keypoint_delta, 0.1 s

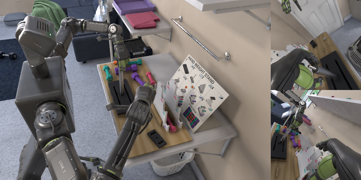R 28 596 608, 10 88 46, 17 -47 87, 96, tips 15 -12 123, 21 106 124, 4 106 125, -13 107 122, -28 104 102. L -94 692 1000, -1 100 1, -38 -1 92, 36, tips 16 -21 124, 24 -72 125, 6 -73 125, -10 -41 64, -22 -40 57. Base. Camera 953, 0 66 75, 100 1 0

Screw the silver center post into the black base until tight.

R500500500t500500500r500500500 L500500500477499488521499508t500500500i500500500m500500500r500500502l500500501 B500500500
